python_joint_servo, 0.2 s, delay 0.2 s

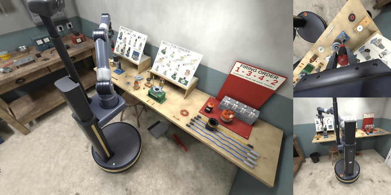R joints -44 45 36 0 99 -106, 474 397 1173, 1 0 -100, 51 86 1, 31. Torso joints 536. Base. Camera -321 -719 1771, 53 44 -73, 63 -77 0
arm.servo_j([-0.765, 0.777, 0.629, -0.005, 1.727, -1.843])
arm.gripper.move(0.031)
torso.move(0.536)
base.move(0.000, 0.000, 0.000)

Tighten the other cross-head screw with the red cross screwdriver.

arm.servo_j([-0.767, 0.776, 0.637, -0.012, 1.723, -1.227])
arm.gripper.move(0.022)
